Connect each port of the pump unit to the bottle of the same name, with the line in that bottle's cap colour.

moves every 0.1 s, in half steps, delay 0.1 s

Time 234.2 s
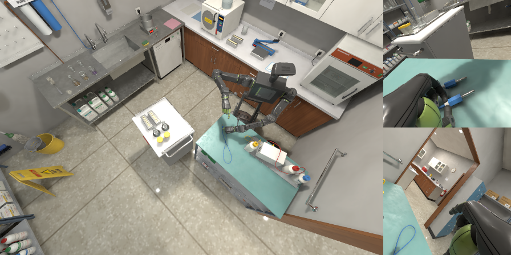C566 R585797414504582443505443418072t515488623i515606623m507543574r490540566l479539560e568792533 L601881411495597525600505502000t518465606i519446607m506455563r490457556l478458551e699821417

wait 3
L502490500t501491496i502507496
L504480500t501487493i502511493m500500501r500500501l501500501
L506464502t501485492i502513492
L512450501502498500500t502486492
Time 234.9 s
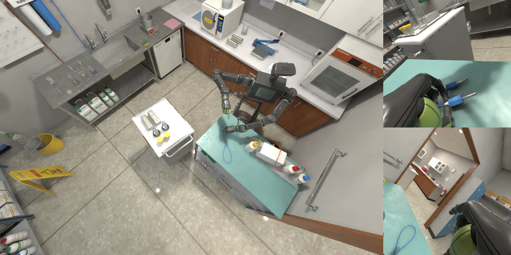C566 R585797414504582443505443418072t515488623i515606623m507543574r490540566l479539560e568792533 L601878411495597525600505502000t517464606i521447607m506455563r490457556l478458551e699820416

L526434498506490499500m500500499r500500499
L543422496510480497500l500500499e552450450
L561420491514474495500e563444447
L571420490517472493500e570446454
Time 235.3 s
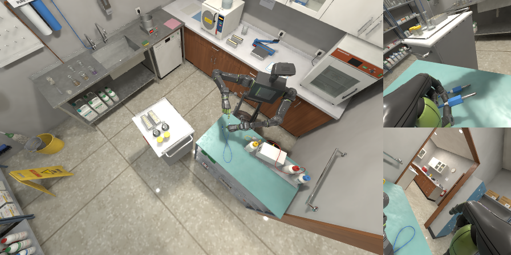C566 R585797414504582443505443418072t515488623i515606623m507543574r490540566l479539560e568792533 L607863410493595530599503513000t517464606i520447607m506455563r490457556l478458551e707812408

L575420490519472494500e576442460
L575422490519470492500e575442468
Re502498500 L575424490519468492500
R504496502 L575422490519468492500
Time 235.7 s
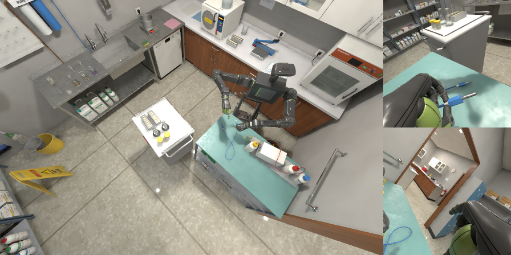C566 R585797414503582443505443418072t515488623i515606623m507543574r490540566l479539560e568793533 L623846408490591540594495535000t517464606i520447607m506455562r490457556l478458551e725799399

R512494501 L575424486519468492500
R524500498502498502500 L578432482519468492500
R543498496504496504500 L578438474519470494500
R559498493506494504500 L579446470519470494500
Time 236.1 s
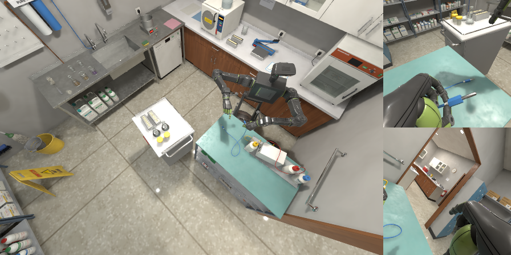C566 R588797414503583444507444417072t515488623i515606623m507543574r490540566l479539560e568792533 L639830405484586549582484555000t517464606i520447607m506455562r490457556l478458551e742788396

R571498492508492505500 L571456470519468492500
R575498490508492505500 L561470469519468492500
R575498490507492507500 L555478468519468492500e546484508
R577498490507492507500 L553480468519468492500e543484510
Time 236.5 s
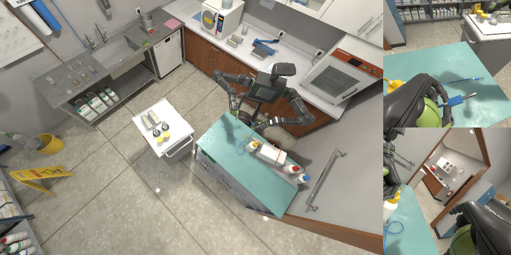C566 R603797412503586449513449415072t515488623i515606623m507543574r490540566l479539560e567788526 L654822398475579556565471570000t517464606i520447607m506455562r490457556l478458551e757784397

R579498493508492505500 L555484466517470491500e541490509
R579498493508490505500 L555488464517470493500e539494509
R579498491507490507500 L555492460517468493500
R577500488507492507500e511462439 L556496458519468492500
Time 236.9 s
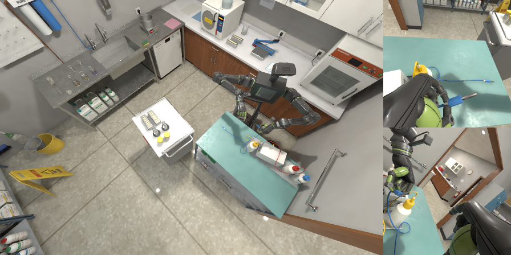C566 R620797410503589454521455413072t515488623i515606623m507543574r490540566l479539560e567782514 L665818390465573559545457579000t517464606i520447607m506455562r490457556l478458551e766781399

R575502488508492505500 L556496456519468492500
R575504488508492505500 L556496458517468493500
R575506486508490505500 L556496458517468493500
R574506482508490505500 L554496458517470491500
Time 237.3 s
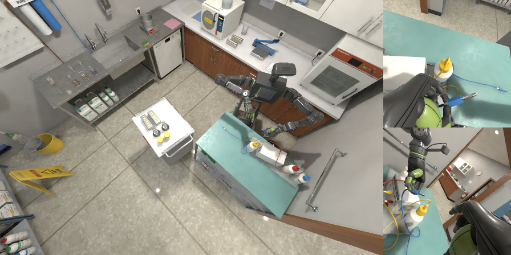C566 R637799407501592460529461412072t515488623i515606623m507543574r490540566l479539560e571775500 L677818381454566559522444580000t517464606i520447607m506455562r490457556l478458551e774782401

R574510480507490507500 L554496458517468491500
R570514478507492507500e538470429 L556498458517468493500e519494512
R568516476508492505500e542474433 L558498457517468493500
R568516474506492504500 L562496457517468491500
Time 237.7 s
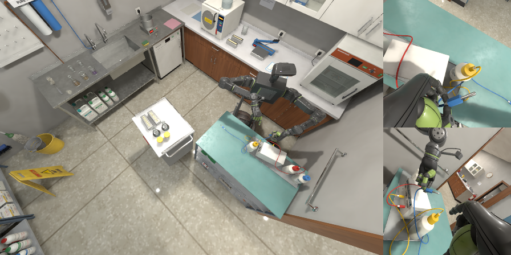C566 R652802402500594466536469412072t515488623i515606623m507543574r490540566l479539560e578768485 L689818371444561555500433574000t517464606i520447607m506455562r490457556l478458551e780781404

R565522471 L561500461517468491500
R561524469 L559502465517468491500
R559526469500500500500 L556504473517468491500
R557528467 L556506479517468491500
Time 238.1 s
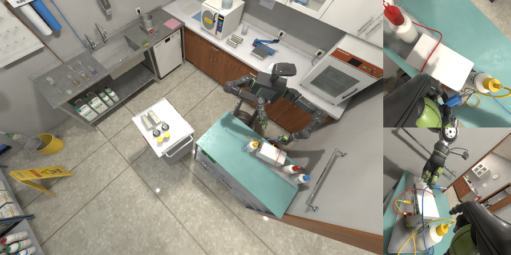C566 R667807395499595469539471413072t515488623i515606623m507543574r490540566l479539560e588766470 L702818362434558548479424562000t517464606i520447607m506455562r490457556l478458551e784782406

R555530464500498500500 L555510487517468493500
R553532464 L559516493517468493500
R549534462 L564524501517470491500e531504519
R545534460500500500500 L567530512519470492500
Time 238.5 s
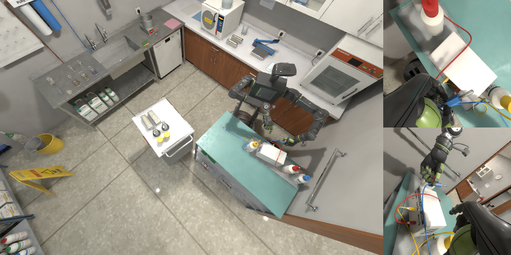C566 R680815387499595469540472413072t515488623i515606623m507543574r490540566l479539560e599769457 L715822358426555539461418543000t517464606i520447607m506455562r490457556l478458551e789783409

R544536459 L568540526519468494500
R545536460500498500500 L569554536517470491500
R545536460 L557560533515474493500t502488494i501511494
R544536459 L542562524510480495500t502492497i501507497
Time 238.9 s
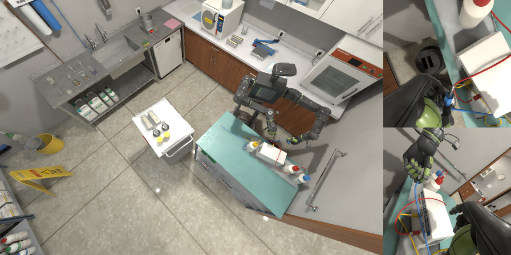C566 R690823377499596470541473413072t515488623i515606623m507543574r490540566l479539560e610774448 L730832363422555528449417521000t517463606i520447607m506455562r490457556l478458551e800787416

R542540459 L527560514506488497500t502494497i500506497
R542540459 L513554507
R535544461500498502500e550548474 L506554504t502493497
R527544466e538564479 L502550502
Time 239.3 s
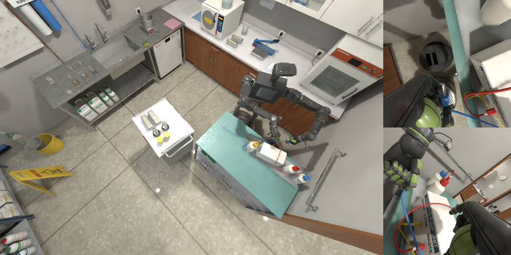C566 R700833367499596470541474413072t515488623i515606623m507543574r490540566l479539560e621781441 L735846365420555525446417514000t516464606i519447608m507455562r490457556l478458551e804791419

R514528481e525548486 L500530502
L498506502
hold
hold
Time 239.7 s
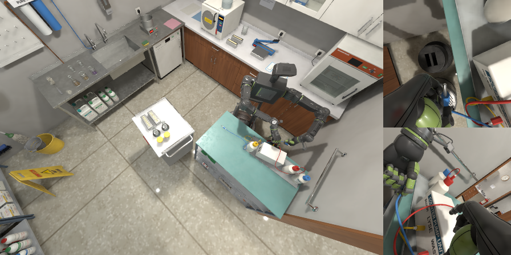C566 R703838363498596471542474413072t515488623i515606623m507543574r490540566l479539560e626789438 L736852365420555525446417514000t516464606i519447608m507455562r490457556l478458551e804793419

R500498504
hold
L498498502
R498500504 L496498502
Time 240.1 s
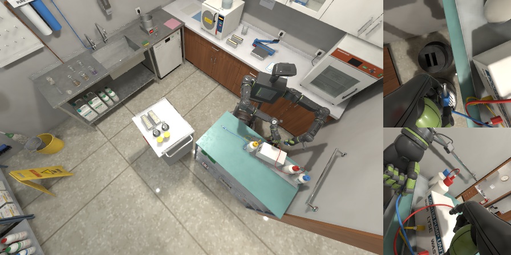C566 R703838364498595470542474413072t515488623i515606623m507543574r490540566l479539560e626789438 L736852365420555525446417514000t516464606i519447608m507455562r490457556l478458551e804793419

hold
R496498504 L498496504
hold
hold
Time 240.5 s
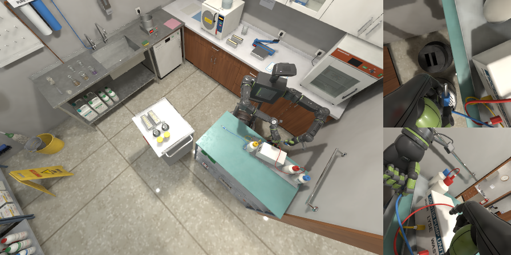C566 R702838364498595470542474413072t515488623i515606623m507543574r490540566l479539560e626790438 L735852365421555525446417514000t516464606i519447608m507455562r490457556l478458551e804793419

R500510498e506524497 L498522500e495502494
R501524492e508546495 L496546498e489506489
R497528490e508550497 L496552498e489508489
R495526494e506548499 L498546500
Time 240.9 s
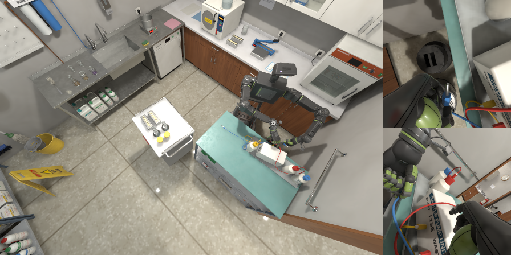C566 R703842362499596471542474413072t515488623i515606623m507543574r490540566l479539560e626794438 L735859364421555525446417514000t516464606i519447608m507455562r490457556l478458551e803794418

R494516498 L498530502500500500500
R494510500 L498518502
L498506502
hold
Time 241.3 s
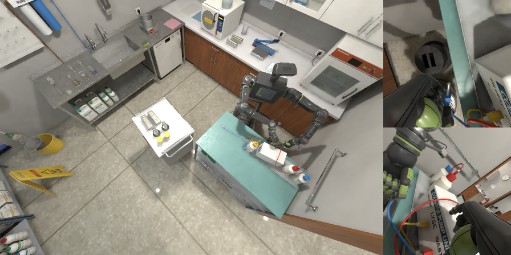C566 R702846361498595470542474413072t515488623i515606623m507543574r490540566l479539560e626801438 L734865364421555525446417514000t516464606i519447608m507455562r490457556l478458551e801795416

hold
hold
hold
R498496504
hold
hold
R500496504
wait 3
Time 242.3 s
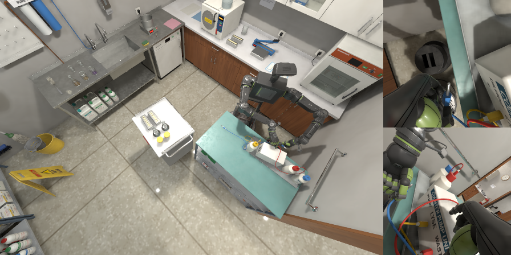C566 R702845361499595470542474413072t515488623i515606623m507543574r490540566l479539560e626801438 L734865364421555525446417514000t516464606i519447608m507455562r490457556l478458551e801795416

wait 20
R500486504
R501470506 L500496504
R501446508 L500484504
R497426510 L502468504
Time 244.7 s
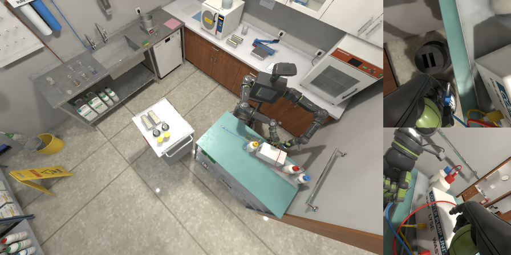C566 R702841361499595470542474413072t515488623i515606623m507543574r490540566l479539560e626799438 L735865364421555525446417514000t516464606i519447608m507455562r490457556l478458551e801795416

R487412513500504498500 L501440506
R475408514500508498500 L499418510
R461412513502510496500 L489404509498502500500
R451416512502510496500 L473404508496506498500
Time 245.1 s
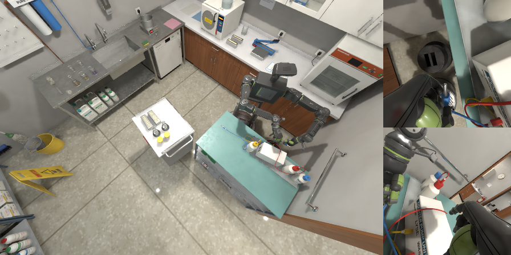C566 R698822363498596470538473411072t515488623i515606623m507543574r490540566l479539560e623788439 L735851365420555525446417514000t516464606i519447608m507455562r490457556l478458551e803792418

R443418511502510496500e468470517 L451414506490518495500
R441420511500512496500e470472518 L433428505484528495500
R443424511500512496500e472468520 L425444506482532495500t502492497i501507496
R443420511502512494500 L423456508483534493500t502491496i502508495e447464465
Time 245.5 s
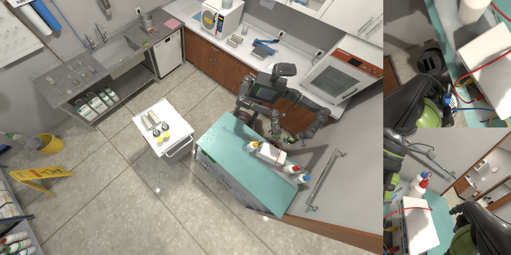C566 R686805365499596472529473408072t515488623i515606623m507543574r490540566l479539560e616781443 L723833366427560531447421530000t516464606i519447608m507455562r490457556l478458551e799787415

R443422511502512496500 L429474512483532493500t502493497i501506497
R443420511500512496500 L436482517482532495500
R445420513500512496500 L444490519482532495500
R443420513502512496500 L448494522483532493500i501507496
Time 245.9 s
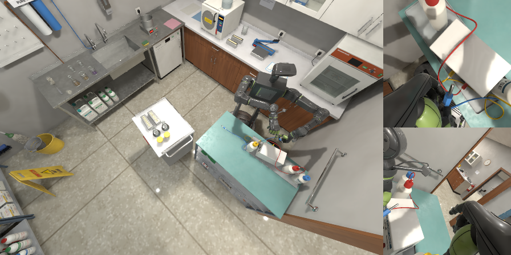C566 R673788367500596473520473406072t515488623i515606623m507543574r490540566l479539560e610773448 L709829368439569540453429553000t516464606i519447608m507455562r490457556l478458551e789781409

R441422513502512496500 L448498524483532493500
R443424511502512496500 L446500524480532494500
R445426511500512496500 L444502527480532494500
R451432510500510496500 L443502531483532493500e455486484
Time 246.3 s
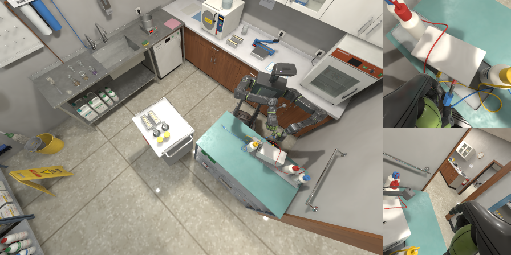C566 R661771369501597474510474404072t515488623i515606623m507543574r490540566l479539560e608765453 L697829373454578543466440572000t516464606i519447608m507455562r490457556l478458551e781779405

R465452509500506498500 L443506533483532493500e453484486
R479470506500504498500 L443508535482532495500e451488486
R490486505 L445510534482532495500e453490488
L449508532481532492500
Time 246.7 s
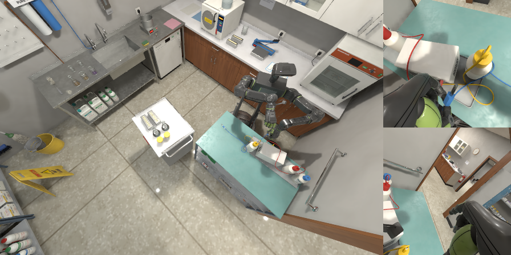C566 R654762370502597475506475403072t515488623i515606623m507543574r490540566l479539560e608760456 L685831380469586541483452586000t516464606i519447608m507455562r490457556l478458551e771776402

L449510532481532492500
L447510534482532495500
L447512534482532495500
L449514532483532493500
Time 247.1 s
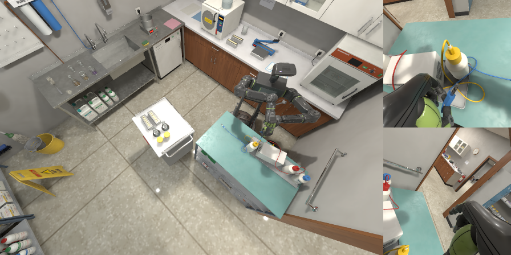C566 R654762370502597475506475403072t515488623i515606623m507543574r490540566l479539560e608760456 L674835386484592535503465594000t516464606i519447608m507455562r490457556l478458551e761774400

L449518532483532493500
L451518530482532495500e446494500
L455518528480532494500
L458520527480532494500
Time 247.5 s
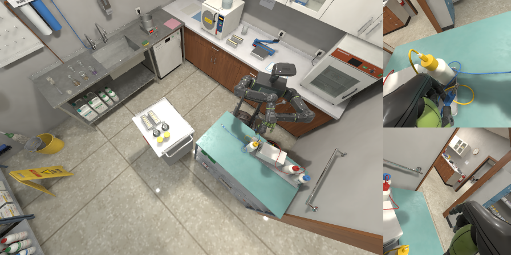C566 R654762370502597475506475403072t515488623i515606623m507543574r490540566l479539560e608760456 L663839392496597524525478594000t516464606i519447608m507455562r490457556l478458551e749773399

L454526526483532493500
R500498502 L450532526483532493500
L444542527482532495500
L440552527482532495500
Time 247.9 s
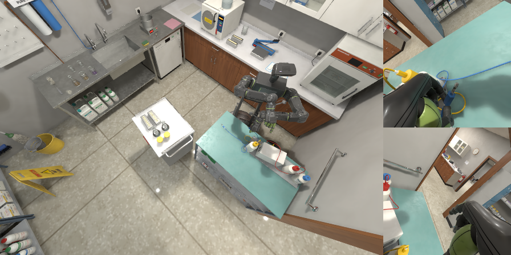C566 R654762370502597475506475403072t515488623i515606623m507543574r490540566l479539560e608760456 L653846397506599510547488587000t516464606i519447608m507455562r490457556l478458551e736774399

L440560523480532494500e427528512
L442564519480532494500t502492496i502508495e431532514
L444570521483534493500t502490495i502509494e432540516
L446570522482530495500t503489494i502510493e443554515
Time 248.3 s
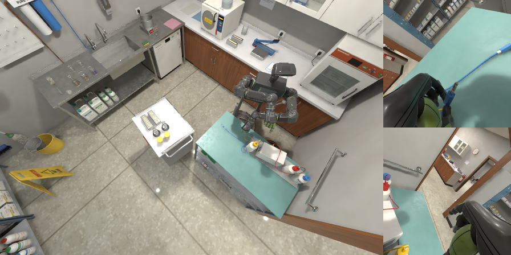C566 R654762370502597475506475403072t515488623i515606623m507543574r490540566l479539560e608760456 L640860401512599494567496574000t517464606i520447608m507455562r490457556l478458551e721781402

L456558522488522497500t503488494i501512493e459566511
L468542519494510500500t502486493i502513492e477564506
L478532518t502488494i502511493e484560505
L482528519t502492497i502508496e487556507
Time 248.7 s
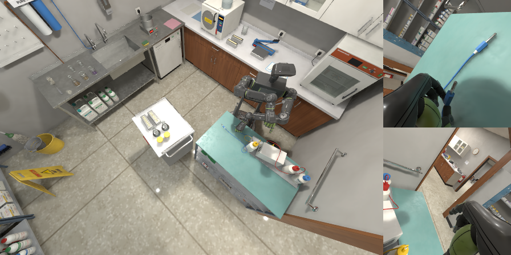C566 R654762370502597475506474403072t515488623i515606623m507543574r490540566l479539560e608760456 L630873404514598485576499565000t517463606i519447608m507455562r490457556l478458551e710793405

L484524519t502494498i501506497e491554507
L487522517e495550508
L491516513e500542506
L495508510e500524504
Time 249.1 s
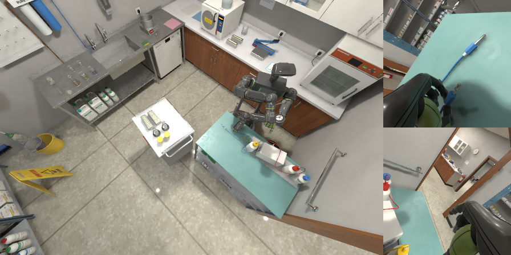C566 R654762370502597475506475403072t515488623i515606623m507543574r490540566l479539560e607760456 L627878408514598485576499565000t517463606i520447609m507455562r490457556l478458551e708805406

L500504506500502502500e500514502
hold
hold
hold
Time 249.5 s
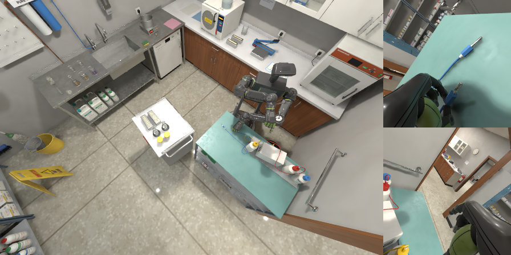C566 R654762371502597474506474403072t515488623i515606623m507543574r490540566l479539560e607760456 L626879409513598484577500564000t517463606i520447609m507455562r490457556l478458551e708809407

hold
hold
R504498502
R506498500 L506496500
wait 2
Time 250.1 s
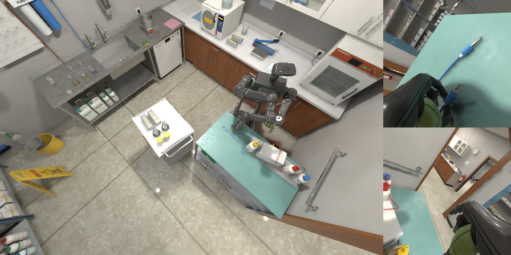C566 R654762370502597475506474403072t515488623i515606623m507543574r490540566l479539560e608760456 L627879409513598484577500564000t517463606i520447609m507455562r490457556l478458551e708809407

hold
hold
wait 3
L502500502i500506496m500500501r500500501l500500501
Lt501499499i499500497m500501505r500502503l501501503e500514502
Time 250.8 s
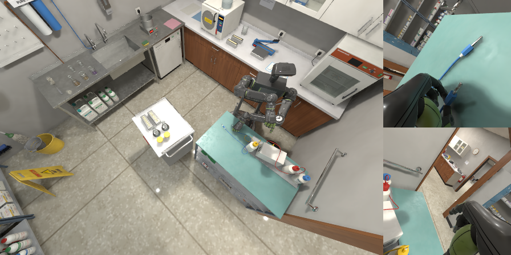C566 R654762370502597475506474403072t515488623i515606623m507543574r490540566l479539560e608760456 L627879409513598484577500564000t517463606i520447609m507455562r490457556l478458551e708808407

L500500502t501506500i499491499m500501509r500501505l501502507e504524502
L502500500t501509502i499489500m500501506r500502505l500502505e502520502
L502500500t500508502i499490500e506516500
Lt500504500i499495500m500500504r500500502l500500502e504520502
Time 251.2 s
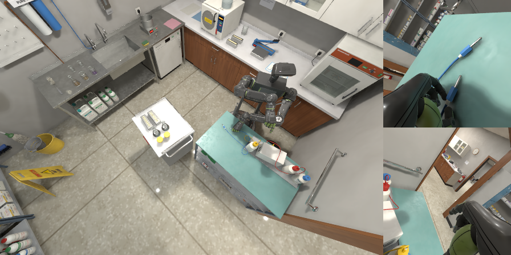C566 R654762370502597475506474403072t515488623i515606623m507543574r490540566l479539560e608760456 L627880409513598484577500564008t518470607i518437608m507456570r490459561l478461557e709812407

L502492502t500501499r500500502
L502480502l501500502e502508500
L502464502r500500502e506508499
L500452502i500501500r500500502e506508499
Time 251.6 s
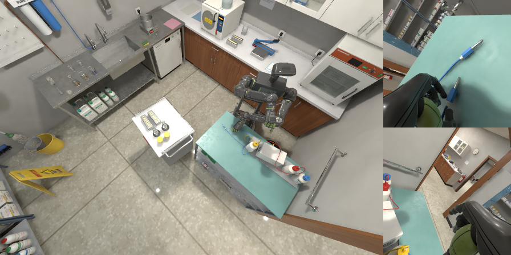C566 R654762370502597475506474403072t515488623i515606623m507543574r490540566l479539560e608760456 L627877409513598485577500564012t518472606i517434608m507456574r490459564l479461559e710814407

L492446501502498502500l500500501e500506502
L484448503506498504500r500501502
L474460502513496513500
L466474501520494520500
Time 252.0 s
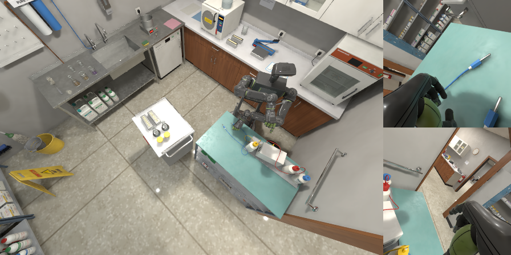C566 R654762370502597475506474403072t515488623i515606623m507543574r490540566l479539560e608760456 L624866409511599488576500565012t518472606i517435608m507456574r490460566l479461560e710815407

L458484503524494522500
L453490504526494524500e494508505
L452492504526494524500e492496503
L454490502524494524500e490500505
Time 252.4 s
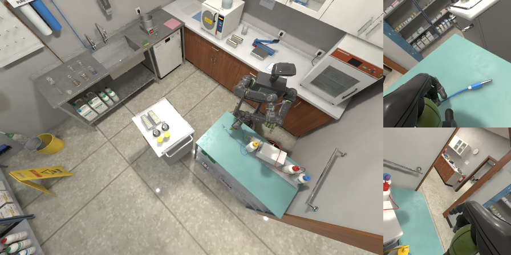C566 R654762370502597475506475403072t515488623i515606623m507543574r490540566l479539560e608760456 L613864410494600507573500569012t518472606i517435608m507456574r490460566l479461560e710817408

L456490502522494522500e494500505
L461494505520496520500e492500505
L472494504515496515500e494502505
L484496503509498511500
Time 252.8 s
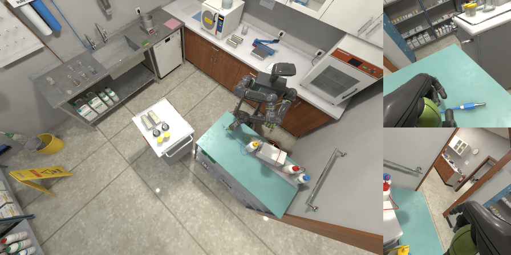C566 R654762370502597475506474403072t515488623i515606623m507543574r490540566l479539560e608760456 L603863411478595522570500572012t518472606i517435608m507456574r490460566l479461560e707816409

L494496501
hold
hold
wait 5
L502504504500502500500
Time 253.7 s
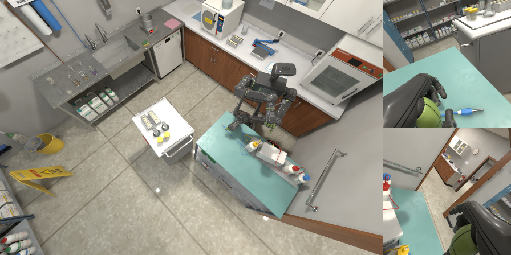C566 R654762370502597475506474403072t515488623i515606623m507543574r490540566l479539560e608760456 L601862411475594525569500572012t518472606i517435608m507456574r490460566l479461560e707817409

L500514506500508500500
L495528510500516500500
L493540511500524500500
L493548515502530500500
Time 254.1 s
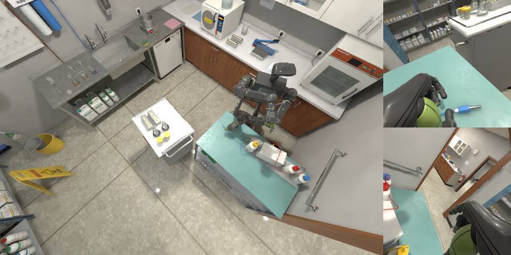C566 R654762370502597475506474403072t515488623i515606623m507543574r490540566l479539560e608760456 L600867412477594527575500566012t518472606i517435608m507456574r490460566l479461560e706819410

L491550515502530502500
L495538510500520502500
L500524506
L502516504500502500500
